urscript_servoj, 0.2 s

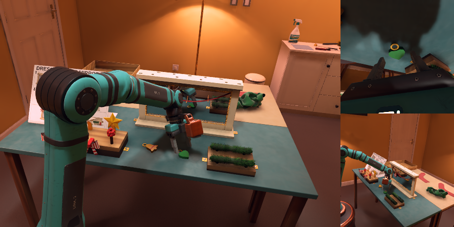R joints 20 8 110 -25 72 118, 598 -290 40, -26 -33 -91, 79 -62 0, 70. Base. Camera -316 -377 739, 85 14 -50, 19 -98 5
servoj([0.3478, 0.1341, 1.9260, -0.4350, 1.2494, 2.0638])
rq_move(93)
set_base([0.000, 0.000, 0.0000])

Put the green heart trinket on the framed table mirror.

servoj([0.3489, 0.1347, 1.9327, -0.4374, 1.2414, 2.0671])
set_base([0.000, 0.000, 0.0001])
